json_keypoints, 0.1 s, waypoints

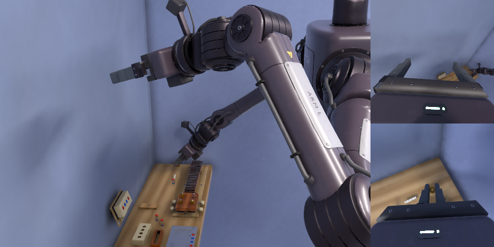R 553 -603 890, 64 -22 -73, -32 -95 0, 13. L 473 193 1429, 80 -53 -29, -54 -84 5, 110. Base. Camera 260 1003 1592, 15 -94 -31, -99 -15 -3
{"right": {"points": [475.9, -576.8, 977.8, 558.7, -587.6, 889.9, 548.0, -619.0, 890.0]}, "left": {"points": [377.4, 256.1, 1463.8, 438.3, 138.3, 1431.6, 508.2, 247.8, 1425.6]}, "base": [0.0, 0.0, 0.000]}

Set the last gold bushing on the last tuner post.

{"right": {"points": [463.2, -551.5, 996.0, 544.2, -568.7, 908.6, 537.8, -587.6, 908.6]}, "left": {"points": [376.8, 256.9, 1463.5, 437.7, 139.0, 1431.6, 507.6, 248.5, 1425.5]}, "base": [0.0, 0.5, 0.000]}
